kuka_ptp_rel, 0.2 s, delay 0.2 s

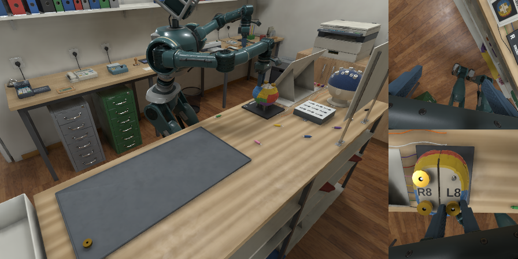R joints 91 6 -85 67 -91 95 80, 521 11 163, 0 -1 -100, -32 -95 1, 26. L joints 121 72 -96 114 -71 107 -125, 368 331 284, 0 0 -100, 19 -98 0, 110. Torso joints 363. Base. Camera 545 -1214 642, -27 79 -56, 95 32 -2

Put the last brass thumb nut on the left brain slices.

R: PTP_REL {A1 0.20, A2 0.02, A3 0.12, A4 0.08, A5 0.13, A6 0.20, A7 0.07}
R: GRIP(35.8)
L: PTP_REL {A1 0.02, A2 0.02, A3 0.01, A4 0.05, A5 0.02, A6 0.01, A7 0.03}
